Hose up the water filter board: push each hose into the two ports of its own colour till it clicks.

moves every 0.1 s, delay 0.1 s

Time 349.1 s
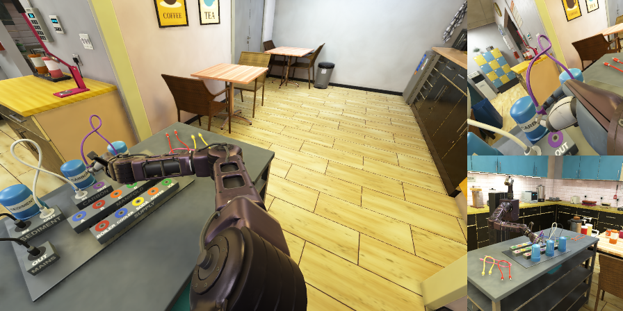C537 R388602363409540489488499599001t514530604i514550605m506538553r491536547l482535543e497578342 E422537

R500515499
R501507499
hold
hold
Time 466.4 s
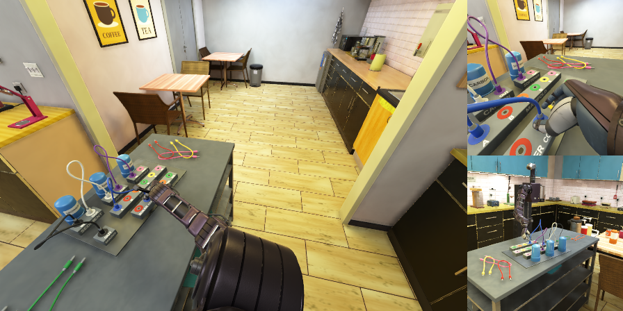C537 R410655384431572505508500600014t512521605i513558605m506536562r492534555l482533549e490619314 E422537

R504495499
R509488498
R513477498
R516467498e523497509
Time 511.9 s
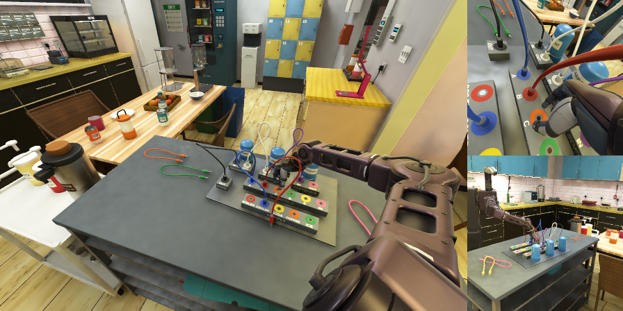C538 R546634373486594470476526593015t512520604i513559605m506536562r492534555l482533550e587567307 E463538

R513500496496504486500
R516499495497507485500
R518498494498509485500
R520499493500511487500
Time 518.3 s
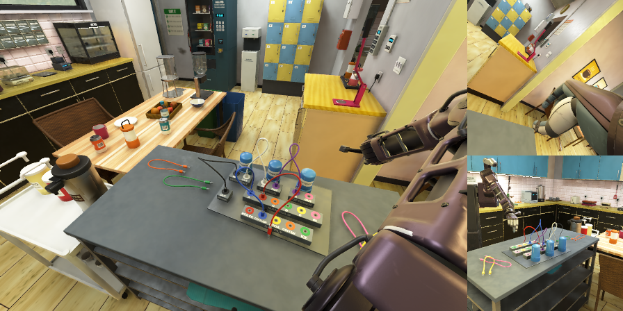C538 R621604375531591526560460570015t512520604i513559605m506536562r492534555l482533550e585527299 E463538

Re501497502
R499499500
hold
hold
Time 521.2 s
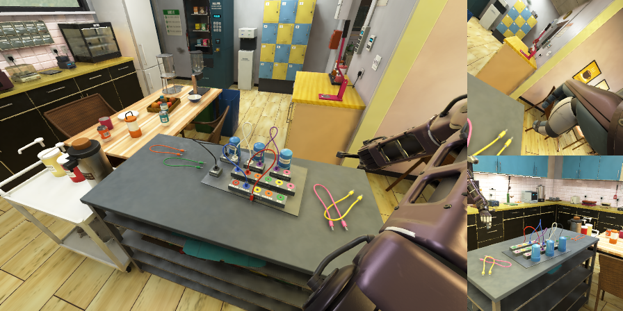C538 R615608375529592527550461577015t512520604i513559605m506536562r492534555l482533550e587528298 E463538

R465516501497481498500
R461518501497481498500
R458519501497481498500
R455520501498481498500
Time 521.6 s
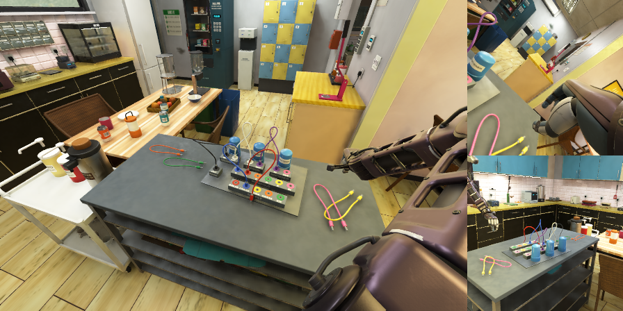C538 R601615376523592530526464590015t512520604i513559605m506536562r492534555l482533550e589532297 E463538

R452521501498480498500
R451522502498481498500
R450523502498482498500e498524512
R449523502498482498500
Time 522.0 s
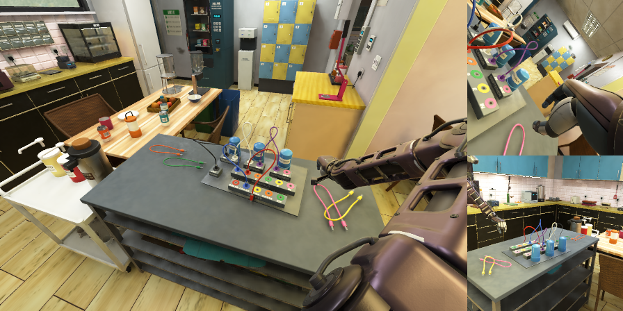C538 R581624377517593533499467594015t512520604i513559605m506536562r492534555l482533550e591540300 E463538

R449523501498482498500
R450523501499482497500
R452522501499481497500
R457520502499481497500
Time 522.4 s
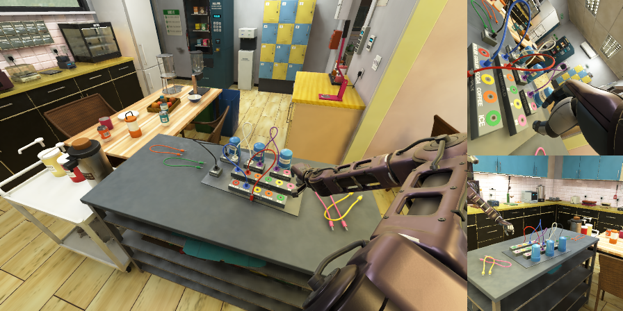C538 R560634378512593534473470591015t512520604i513559605m506536562r492534555l482533550e590552304 E463538

R459518502500480498500
R464515501500481497500
R468514501500481497500
R473512500500481497500
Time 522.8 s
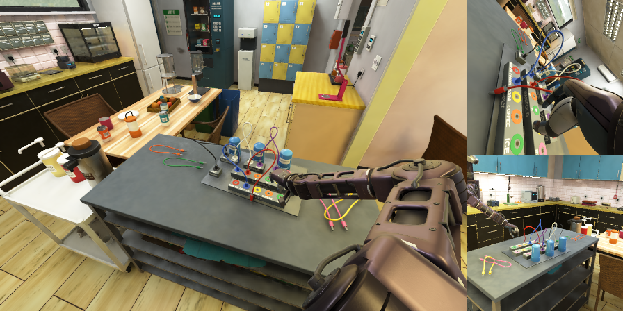C538 R543642379506593536447473580015t512520604i513559605m506536562r492534555l482533550e588566305 E463538

R477510500500481497500
R481507500500481497500
R485506500501481497500
R488505500502481497500
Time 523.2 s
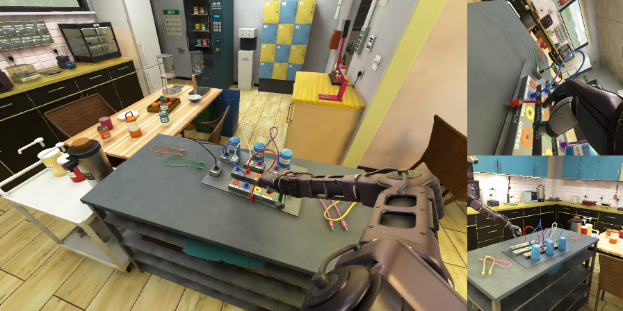C538 R533647379500593536426476563015t512520604i513559605m506536562r492534555l482533550e585573308 E463538

R491505500501481497500
R493505500501481496500
R494505500502481496500
R494507500502481497500
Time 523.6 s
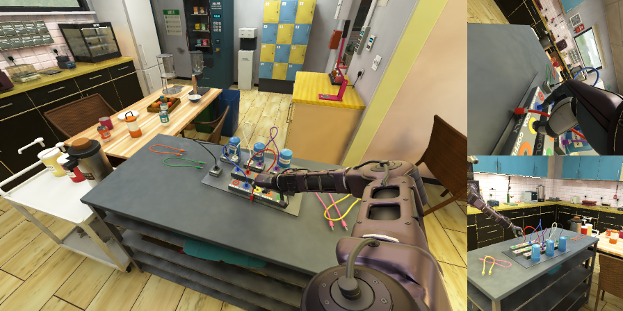C538 R529649380494593538410479539015t512520604i513559605m506536562r492534555l482533550e580571313 E463538

R494508500501482497500
R494511501501484497500
R494513501501487498500
R495513502501492499500
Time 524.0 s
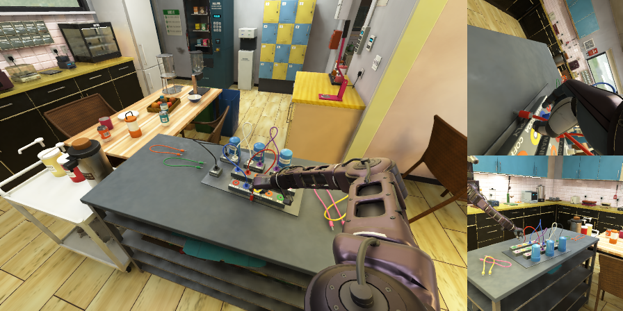C538 R526654381488592537402483511015t512520604i513559605m506536562r492534555l482533550e572575318 E463538

R497512501
R499507500
hold
hold
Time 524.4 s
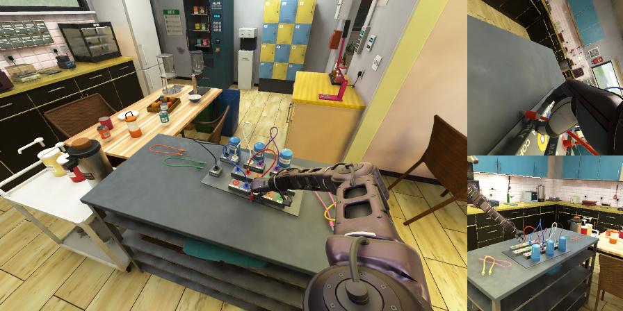C538 R525658382486592537402483506015t512520604i513559605m506536562r492534555l482533550e570578319 E463538

R499499499
Rt500501500
R496502501500502498500t501506499i501494499r500500499
R494506502499505495500t500501500i500499500r500499500
R493510503499506493500t501508498i501492498m500501499r500500499
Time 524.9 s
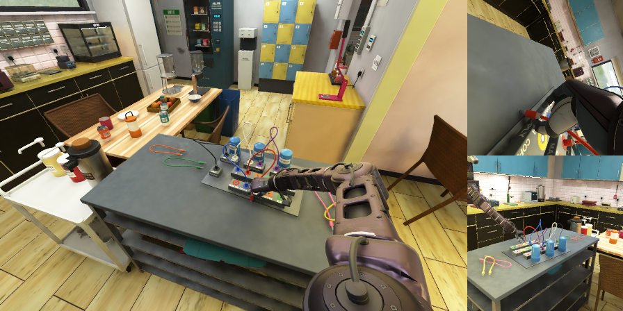C538 R525659382488592537402484508014t512521604i513558605m506536562r492534555l482533550e569578319 E463538

R493512504499506493500t500498501i500501501m500501501r500500501
R495511504500504495500
R497508502
R500505500i499501500
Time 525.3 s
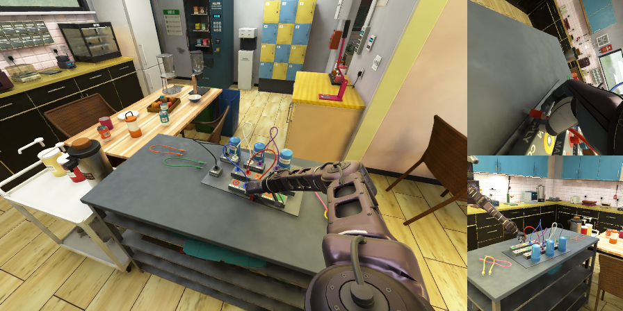C538 R523663384499593536401493515010t514523604i513556605m506537562r492534555l482533550e565579321 E463538

Rt498498500
hold
Rt497497500
hold
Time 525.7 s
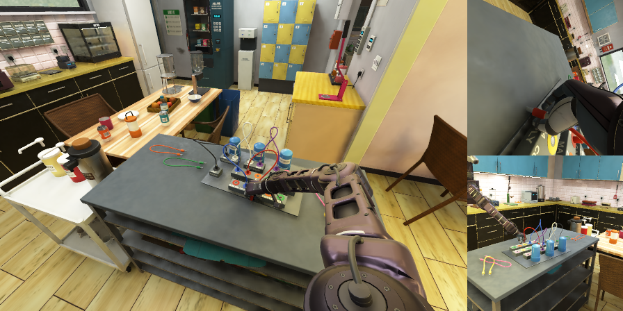C538 R523665384499593536401493516012t514523604i512557605m506537563r492534556l482533550e564580321 E463538

hold
Rt496496500
Rt497503500i501495500
R501498499t498504500
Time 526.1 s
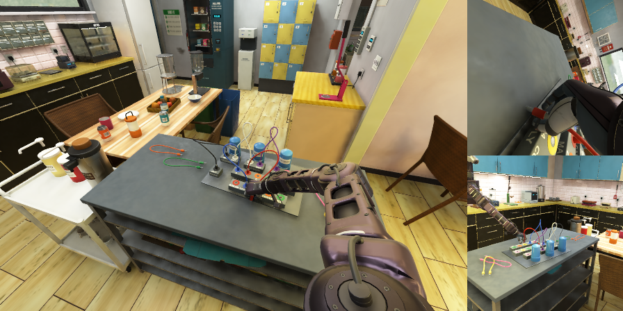C538 R523665384499593536401493516012t514523604i512557605m506537563r492534556l482533550e564580321 E463538

R502498498i500495500
Rt498504500i500495500
R500499499t499504500i500495500
R500496499t499502500i500499500
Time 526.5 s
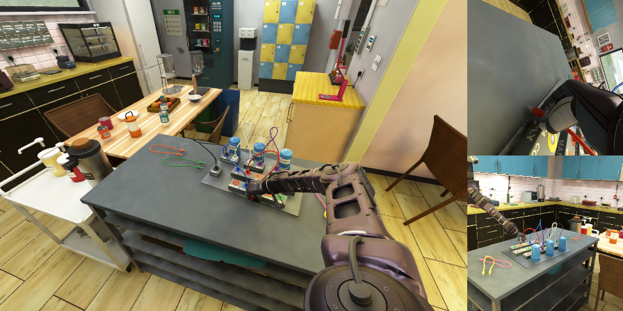C538 R523665384499593536401493516005t513527605i513552606m506537563r492534556l482533550e565580321 E463538

R500492498t499506498i501493497m500500499r500500499
R500487496t500513495i502485494m500500497r500500497l500500498
R501484495t501515494i503483493
R500488496t502510497i502490497m500500497l501500498
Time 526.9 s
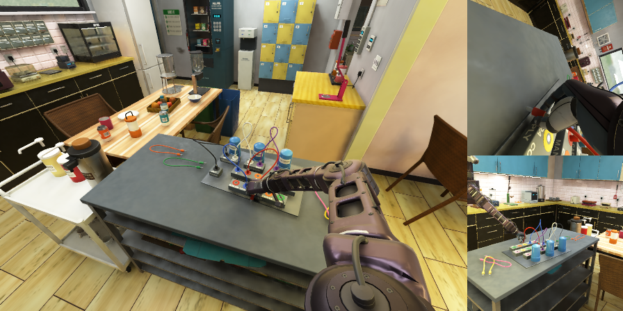C538 R523662383499593537401493516003t513528604i513550605m506537562r492534555l482533549e567577321 E463538

Rt501507498i501492498m500500497r500500498l501500498
Rr500500498
R500499499t501507498m500500497r500500498l500500498
Rr500500498l500500498
